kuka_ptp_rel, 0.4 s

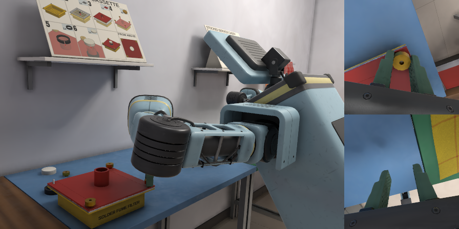R joints 132 51 -87 130 -80 94 -96, 397 -199 91, 0 -1 -100, -9 -100 1, 35. L joints 33 96 10 135 100 -93 -82, 343 386 86, -1 2 -100, -79 62 2, 25. Torso joints 304. Base. Camera -242 947 410, 66 -74 -15, -74 -67 4

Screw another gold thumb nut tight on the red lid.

L: PTP_REL {A1 0.45, A2 -1.68, A3 0.65, A4 0.31, A5 -0.65, A6 -1.61, A7 -34.03}
L: GRIP(20.9)
